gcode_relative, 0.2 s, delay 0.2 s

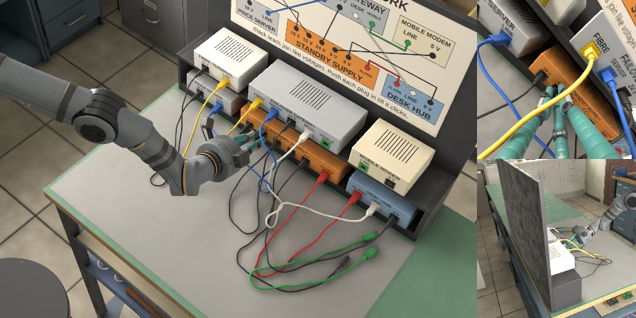R 675 -464 57, 93 1 -37, 37 0 93, 14. Base. Camera -145 -1014 1257, 49 36 -80, 63 -77 4

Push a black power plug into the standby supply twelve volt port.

G91 G1 X-3.9 Y0.6 Z-0.7 A0.0 B0.0 C0.0 S0.3
